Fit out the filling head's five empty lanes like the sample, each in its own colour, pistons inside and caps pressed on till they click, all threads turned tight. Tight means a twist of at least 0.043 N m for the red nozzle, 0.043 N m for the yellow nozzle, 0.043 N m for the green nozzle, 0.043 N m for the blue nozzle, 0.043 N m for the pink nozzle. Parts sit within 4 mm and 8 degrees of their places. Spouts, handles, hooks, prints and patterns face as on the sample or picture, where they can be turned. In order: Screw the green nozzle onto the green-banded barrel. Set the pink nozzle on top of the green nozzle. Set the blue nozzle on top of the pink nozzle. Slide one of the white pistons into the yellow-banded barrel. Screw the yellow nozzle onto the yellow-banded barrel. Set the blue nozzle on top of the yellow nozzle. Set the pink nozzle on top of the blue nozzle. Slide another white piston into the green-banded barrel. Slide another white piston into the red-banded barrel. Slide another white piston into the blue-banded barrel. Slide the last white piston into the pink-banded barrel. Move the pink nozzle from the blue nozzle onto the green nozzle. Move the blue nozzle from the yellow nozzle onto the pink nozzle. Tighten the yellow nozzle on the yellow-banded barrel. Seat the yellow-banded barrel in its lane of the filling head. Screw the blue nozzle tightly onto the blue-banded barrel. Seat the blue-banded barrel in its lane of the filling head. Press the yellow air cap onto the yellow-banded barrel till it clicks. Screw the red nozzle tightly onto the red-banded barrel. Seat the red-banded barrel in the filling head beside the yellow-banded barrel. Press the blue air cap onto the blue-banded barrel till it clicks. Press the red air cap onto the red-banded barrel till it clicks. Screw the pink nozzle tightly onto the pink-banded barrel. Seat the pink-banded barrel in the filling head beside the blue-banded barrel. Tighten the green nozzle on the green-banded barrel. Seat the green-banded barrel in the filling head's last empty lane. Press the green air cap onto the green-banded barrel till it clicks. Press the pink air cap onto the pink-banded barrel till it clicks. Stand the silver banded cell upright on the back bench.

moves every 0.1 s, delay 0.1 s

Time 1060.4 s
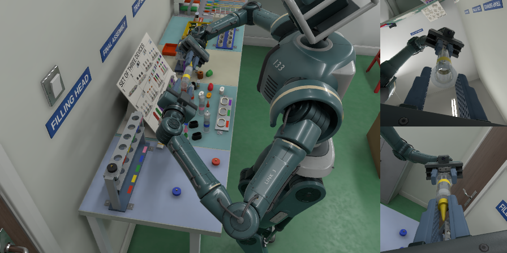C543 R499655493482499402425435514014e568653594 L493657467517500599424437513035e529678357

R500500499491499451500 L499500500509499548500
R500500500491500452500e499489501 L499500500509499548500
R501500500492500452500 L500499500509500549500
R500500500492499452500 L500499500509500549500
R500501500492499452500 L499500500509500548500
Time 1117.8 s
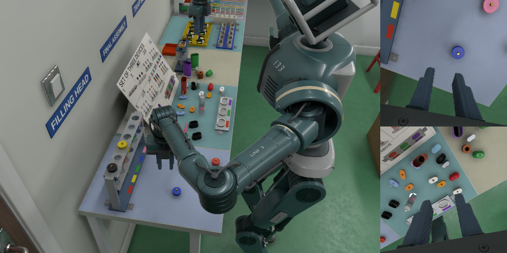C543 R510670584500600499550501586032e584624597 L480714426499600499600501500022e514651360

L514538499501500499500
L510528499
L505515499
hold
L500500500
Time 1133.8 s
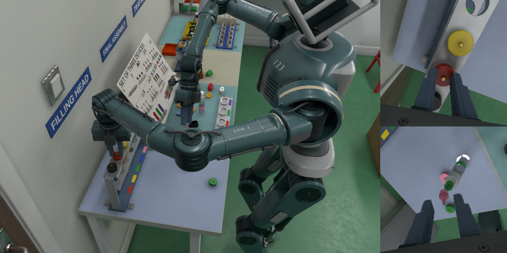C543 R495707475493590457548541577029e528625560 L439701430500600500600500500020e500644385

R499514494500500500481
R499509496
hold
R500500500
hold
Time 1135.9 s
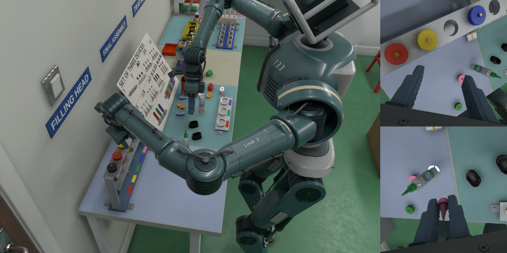C543 R501707494495595470508530595014e535623569 L454691439508591541563464569054e506645370

R513504550511471505500e522495521 L528491515519462471500
R514504549511471504500e523497520 L528490515518464468500
R514503549511471503500e526508524 L527490514517466465500
R513503548510471502500e526510522 L527490514516471462500
R512503546510472501500e526511520 L527489514516474460500
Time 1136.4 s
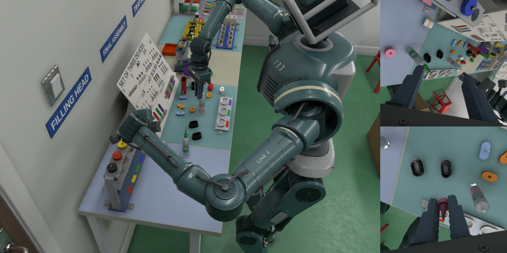C543 R509709522499599489454509588014e548624582 L469685447513565575477428566054e517652356

R509503537508478500500e522510516 L527489513515476458500
R507502526506484500500e515506510 L527489512515479456500
R504501514503491500500 L527489512515484455500
L526489511515488454500e516518493
L523489510513492458500e516527497
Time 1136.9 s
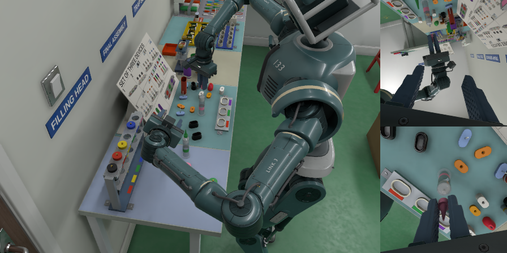C543 R513710537500600499429500570014e559628590 L486679454518523596406474523054e528659348

L520490508511495463500e516529499
L516492506509497472500e513523501
L511495504506499481500e509516501
L505498502503500490500
hold
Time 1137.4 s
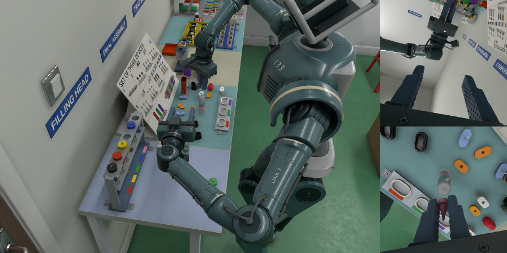C543 R513710536500600499429500570014e559628590 L493675457517501599403517517054e534669348

hold
R499508500501500500500 L500500500
R499516500
R499517500
R500514500500500500500
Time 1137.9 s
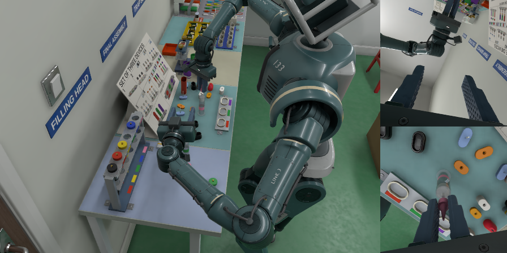C543 R513714536500600500429500570014e557629589 L493675457517500598403517517054e534669348

R501513500e497510500
R500512500e499513501
hold
R500503500
hold
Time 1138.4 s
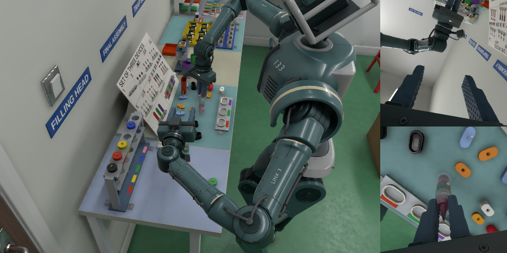C543 R513719536500600500429500570014e556633589 L493675457517500598403517517054e534669348

hold
R500502501500512500500
R500503501500525500500
R500503500500537500500
R500503500501546499500
R500503501500551499500e500502500
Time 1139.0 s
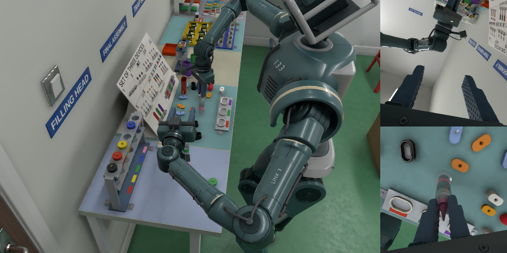C543 R513719536500600500456500590014e556634589 L493675457517500598403517517054e534669348

R500503501500552500500
R501503500501551500500
R500503500501549500500e499501500
R500503500500541500500
R500503501500531500500
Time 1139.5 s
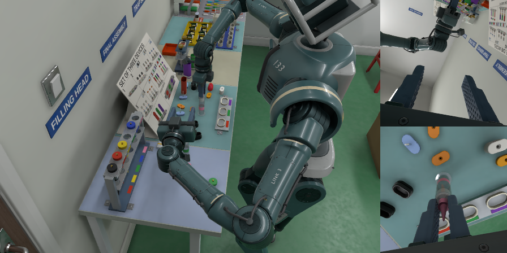C543 R512719536500600500547500588014e556635590 L493675457517500598403517517054e534669348

R501503501500518500500
hold
hold
R500491499499499500500
R499480498498496500500
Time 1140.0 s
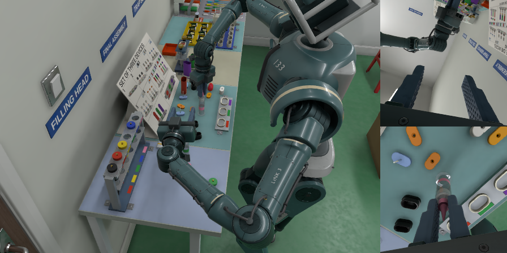C543 R513719536500600499570500571014e558636590 L493675457517500598403517517054e534669348

R497477492493489502500
R496481485487480504500
R494483480482471507500
R493482476478466511500
R492480473476463516500
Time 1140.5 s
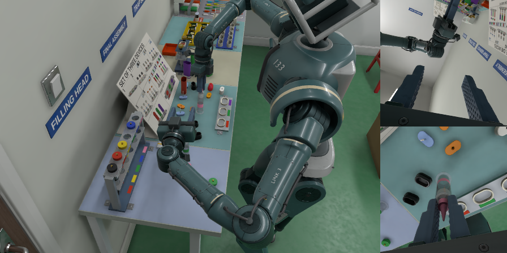C543 R510708529496597477540523589014e565636594 L493675457517500598403517517054e534669348

R492479472476463520500e515508506
R492479472477465524500e511510504
R492478473477467527500e509512503
R492478474478470531500
R492477475478472534500
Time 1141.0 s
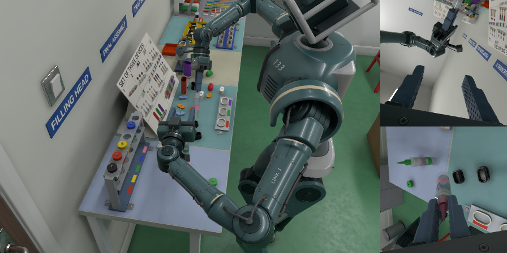C543 R506696514488573433463559571014e571642596 L493675457517500598403517517054e534669348

R492477475479475536500
R492476475480479538500
R493475475480483541500
R493476477480486542500
R493478480482491539500
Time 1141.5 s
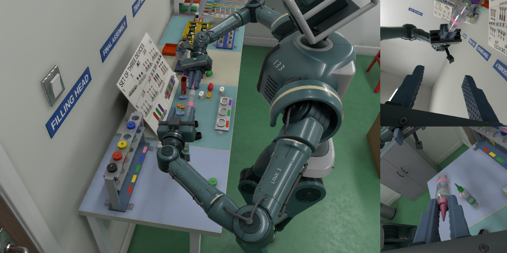C543 R502684502483536408410533529014e572652595 L493675457517501598403517517054e534669348

R495481483484495533500
R497486487488497525500
R498491491493499517500
R499495496497500509500
hold
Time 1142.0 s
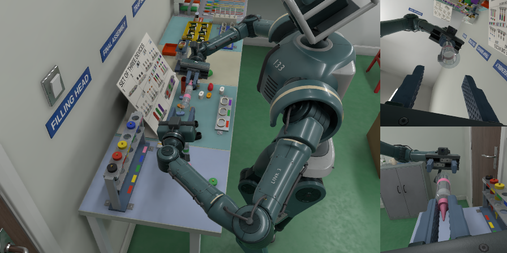C543 R499675493482502402403486517014e570667591 L493675457517501598403517517054e534669348

R500500500
hold
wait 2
L500503508501500500496e498508505
L500505516501499500500e497517511
L500505517e497518512
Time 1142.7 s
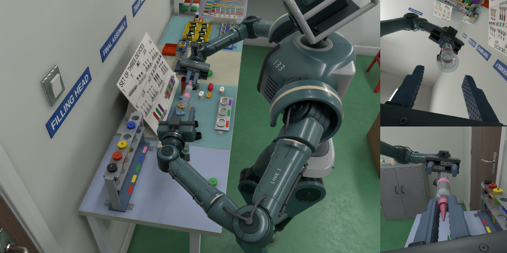C543 R499675493482501402403483517014e570667590 L493676458517500598403517517051e534671349

L500504515e497515511
L501502514e497513510
L502500512500500500477e498509508
L501500507
hold
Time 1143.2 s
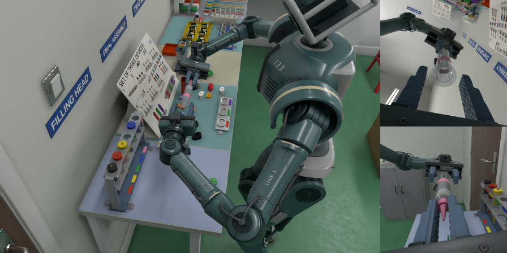C543 R499675493482501402403483517014e570667590 L494677467517499599403517517037e532679355

hold
hold
hold
R500500500499500498500 L500500500500499502500
R500500499497499489500 L500500500502499511500e505510503
R500500499496500478500 L500500500504499523500
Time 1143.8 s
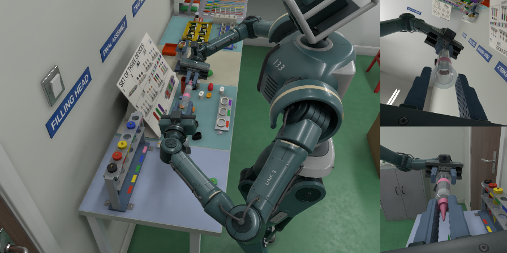C543 R499675493482501402402487517014e570667590 L494677467516500599402514516035e532679355

R500500500494500465500e496489503 L500500500506500535500
R501500500492500456500 L500500501507500544500
R500500500492500453500 L499501501508499548500
R500500499492500452500 L499500500509499548500
R500500499492500451500 L499500500509499548500
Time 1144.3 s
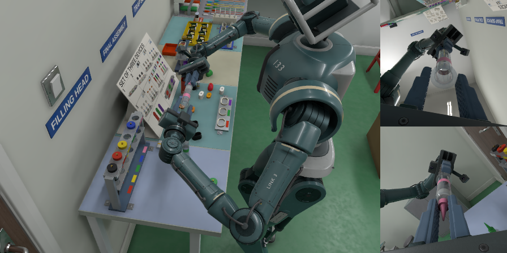C543 R499675493482500402420558515014e568663591 L494677467517500599420442514035e535687359

R501500500492500452500e495485502 L499500501508499548500
R501500500492500452500 L499499501508499548500
R500500500492499452500 L500499500509500549500
R500501500492499452500 L500500500509500548500
R500501500492500451500 L500500500509500548500
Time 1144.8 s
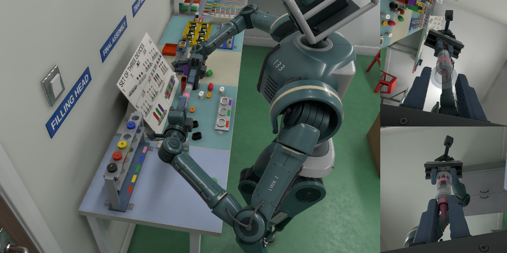C543 R499675493482500402498600500014e566656592 L494677467516501599499400501035e539695365

R500500500493500452500 L500499500508500548500e505510511
R500500500493500452500 L500500500508500548500
R500501500493500452500 L500500500508500548500
R500501500493500452500e495486500 L499500500508500548500
R500500500493500452500 L499500500508500548500
